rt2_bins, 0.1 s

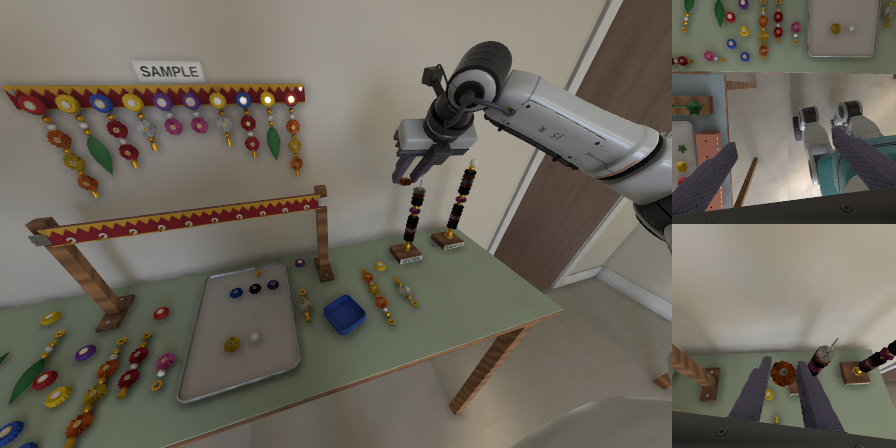R 540 -409 313, 60 -21 -77, -34 -94 -1, 34. L 260 267 378, 0 0 -100, 0 -100 0, 128. Head -26 33. Camera 150 -38 514, 75 -36 -55, -43 -90 0

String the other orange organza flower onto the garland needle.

0 133 111 134 128 128 128 191 128 128 128 128 128 128 0 128 128
